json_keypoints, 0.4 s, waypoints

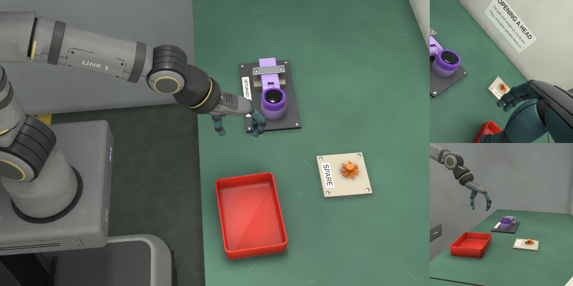R 461 16 139, 0 -1 -100, 100 0 0, 48, tips 13 12 105, 18 72 106, 3 74 105. Camera 439 -635 979, -2 60 -80, 100 -6 -7
{"arm": {"points": [460.6, 17.1, 258.8, 426.6, 16.2, 138.7, 495.1, 16.1, 138.9], "thumb": [13.2, 11.9, 104.7], "index": [17.7, 71.9, 106.1], "middle": [3.5, 74.0, 105.3]}}

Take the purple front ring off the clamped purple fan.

{"arm": {"points": [541.6, 165.9, 220.2, 503.0, 166.0, 99.4, 585.3, 165.9, 101.1], "thumb": [12.9, 2.1, 104.8], "index": [17.7, 77.3, 105.9], "middle": [3.5, 77.4, 105.3]}}
